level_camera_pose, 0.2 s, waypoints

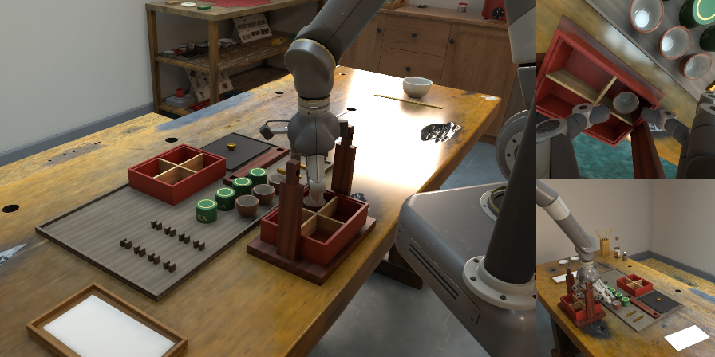R 110 482 865, 8 100 3, -1 -3 100, 44, tips 0 -35 158, 30 119 162, 0 33 161, -30 125 157. Base. Camera 567, 2 47 88, 100 -4 0
R528621466508600503499497600044t500500500i500500500m500500500r500500500 B500500500

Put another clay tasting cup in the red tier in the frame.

R527620467508600503501497600045i500503497r500499501
